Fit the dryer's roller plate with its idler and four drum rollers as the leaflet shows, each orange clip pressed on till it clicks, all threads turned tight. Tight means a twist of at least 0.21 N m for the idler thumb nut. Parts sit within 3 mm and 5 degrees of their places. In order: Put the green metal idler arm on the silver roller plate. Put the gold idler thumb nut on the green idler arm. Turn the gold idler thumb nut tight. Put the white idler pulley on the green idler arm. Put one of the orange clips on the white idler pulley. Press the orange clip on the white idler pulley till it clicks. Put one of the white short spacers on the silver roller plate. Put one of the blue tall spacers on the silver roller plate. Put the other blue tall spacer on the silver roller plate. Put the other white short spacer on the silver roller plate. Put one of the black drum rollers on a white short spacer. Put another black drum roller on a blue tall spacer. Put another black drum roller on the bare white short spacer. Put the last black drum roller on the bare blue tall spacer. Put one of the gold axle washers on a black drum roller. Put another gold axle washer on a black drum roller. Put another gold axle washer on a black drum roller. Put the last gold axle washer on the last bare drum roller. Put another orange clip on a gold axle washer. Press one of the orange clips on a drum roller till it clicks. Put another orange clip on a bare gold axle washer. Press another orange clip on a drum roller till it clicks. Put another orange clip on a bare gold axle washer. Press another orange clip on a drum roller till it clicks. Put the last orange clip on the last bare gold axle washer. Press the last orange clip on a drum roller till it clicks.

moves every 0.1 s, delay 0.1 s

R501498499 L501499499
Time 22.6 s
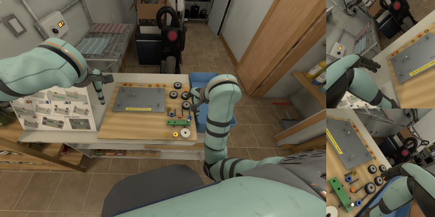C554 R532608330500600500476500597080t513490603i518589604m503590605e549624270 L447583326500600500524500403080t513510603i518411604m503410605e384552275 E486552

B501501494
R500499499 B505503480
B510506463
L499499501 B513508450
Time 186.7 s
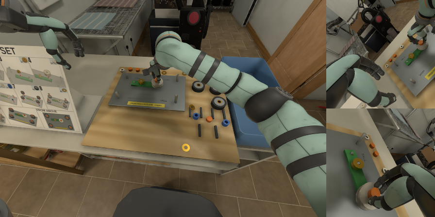C555 R490594353500600500462500592018t512523605i518554605m503552605e561564291 L442549323501600499483499401041t513487604i517434605m503434605e375530264 E507542

R510484494t500498500i500503500m500503500 L524526534501489501500
R521481490t500493500i500508500m500509500 L524526534501488500500
R533480487i500506500 L524527534501488500500
R540480484i500505500m500507500 L524527534501489500500
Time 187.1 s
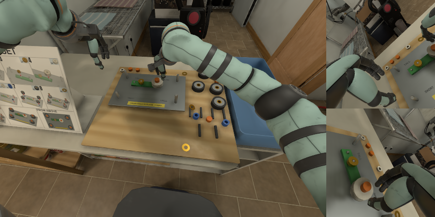C555 R497587350500600500462500592026t512519605i518559605m503557605e566562291 L452562339500600499501499400041t513487604i517434605m503434605e386539283 E507542

R543481482t500498500 L524527534501489500500e533523529
R543481482 L523527534502489500500e536523527
R544482482 L523527534502489500500e537521524
R544483482 L523527534501488501500
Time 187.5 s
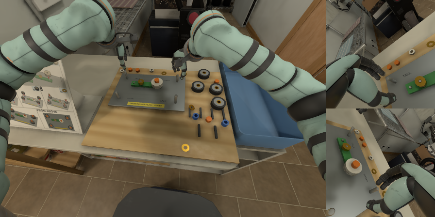C555 R515580343500600501462499592034t512516605i518562605m503562605e584560287 L462575355500600499517499402041t513487604i517434605m503434605e400548296 E507542

R545484482 L523526534501488501500
R545485482 L523526534502489500500
R545485481 L523525535502489500500
R544486481 L523524535502489500500
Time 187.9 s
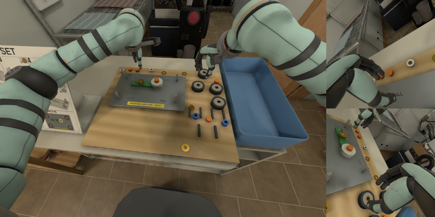C555 R534573335500600501462499592034t512516605i518562605m503562605e601557279 L472587370500600498535498406041t513487604i517434605m503434605e417554304 E507542

R545488482 L523523534502489500500
R545490482 L518516528502489500500
R543491482 L512510519502490500500
R534493485 L505504508502494500500
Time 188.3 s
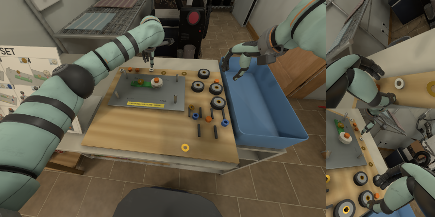C555 R554568327500600501462499592034t512516605i518562605m503562605e615553265 L481596384500600498550498413041t513487604i517434605m503434605e440556308 E507542

R523496489 L500499501
R511498494
L498499499501500500500
hold
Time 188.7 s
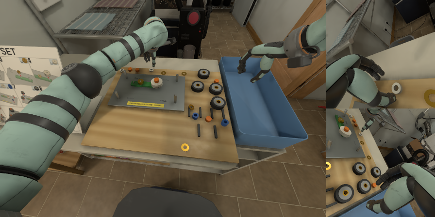C555 R563567324500600500462500592034t512516605i518562605m503562605e622551256 L482597386500600500553500415041t513487604i517434605m503434605e445556308 E507542

hold
R499498499
hold
R498498499 L497498498
L496498498
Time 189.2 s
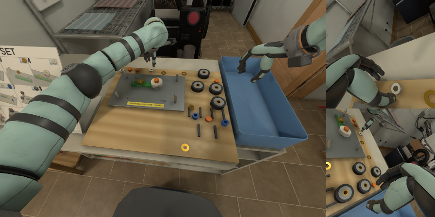C555 R563567324500600500462500592034t512516605i518562605m503562605e622551256 L482597386500600500553500415041t513487604i517434605m503434605e445556308 E507542

R498498499
hold
hold
L499509499t500498500i500502500m500503500
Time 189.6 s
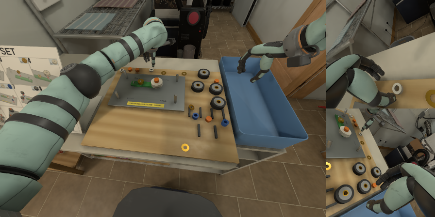C555 R562567324500600500462500592034t512516605i518562605m503562605e622551256 L481597386500600500553500415041t513487604i517434605m503434605e445556308 E507542

L499519499t500495500i500505500m500505500
L499520499m500505500
L499516499t500496500i500505500m500505500
L498511498t500496500i500505500m500505500
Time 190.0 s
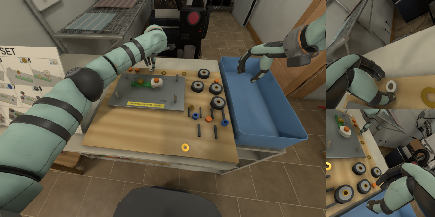C555 R563567324500600500462500592034t512516605i518562605m503562605e622551256 L481604386500600500553500415033t513484604i517437605m503438605e446559307 E507542

R499498499 L499506498i500505500m500505500
L499502498t500496500i500505500m500505500
Lt499496500i500505500m500505500
Lt499496500i500506500m500505500
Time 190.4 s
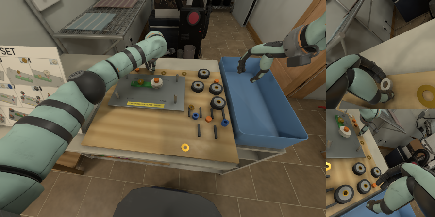C555 R562567324500600500462500592034t512516605i518562605m503562605e622551256 L481607387500600500553500415025t513480604i517442605m503444605e446561307 E507542

Lt500496500i500507500m500506500
Lt500501500i500508499m500501500
Lt500501500i500509499
L500499497i500510499
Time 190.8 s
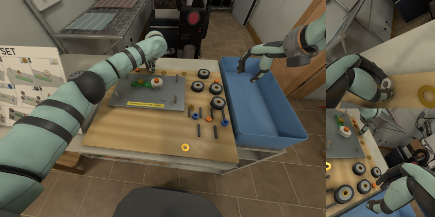C555 R563567324500600500462500592034t512516605i518562605m503562605e622551256 L481607387500600501553501415019t513478605i518444607m503448606e446561307 E507542

L502494496t500498500i500505499m500502500
L504487494t501492499i500505498m500503499
L511480489500502500500t501488497i500504497m500504498
L519476483500504500500t501492498i500503499m500502499
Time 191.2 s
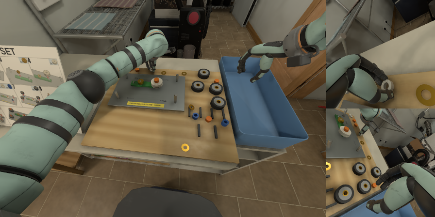C555 R562567324500600500462500592034t512516605i518562605m503562605e622551256 L482605385500600500553500415019t512480605i518449606m503449606e446560307 E507542

L526476477500504500500
L531478473499504500500t500493498i499505498e510491500
L535480472499504500500t501491498i499507498m501503499
L536482472499504500500t501490498
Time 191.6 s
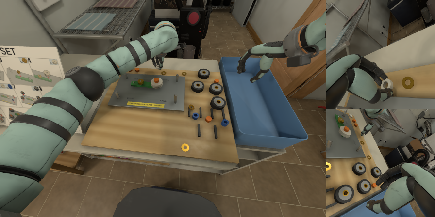C555 R563568324500600500462500592034t512516605i518562605m503562605e622551256 L493596377500600500548500412017t513478604i518448606m503449605e446558308 E507542

L535487471499505500500t501489498i500507498m501504499
L532490473500505500500t501490498
L524493479500504500500t501492498i499506498
L515496486499504500500i499506498m500503498
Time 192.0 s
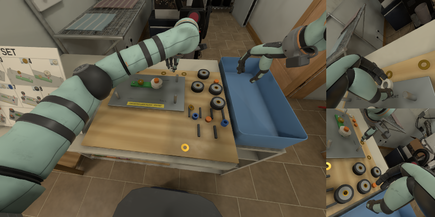C555 R562568324500600500462500592034t512516605i518562605m503562605e622551256 L509590365500600500541501409017t513478605i518448606m504449606e453556307 E507542

L507498493
L501498497
hold
hold
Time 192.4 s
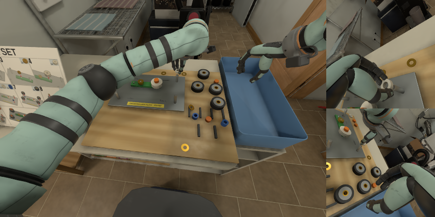C555 R562568324500600500462500592034t512516605i518562605m503562605e622551256 L513589362499600500538500408017t513478604i518448606m504449605e456556307 E507542

hold
hold
hold
L499499499
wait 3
L498506500
L497512501
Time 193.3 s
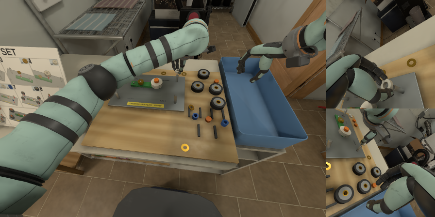C555 R562568324500600500462500592034t512516605i518562605m503562605e622551256 L514590362499600499538500408017t513478604i518448606m504449605e456556307 E507542

L498511500
L498505499
L499503498
L499502498
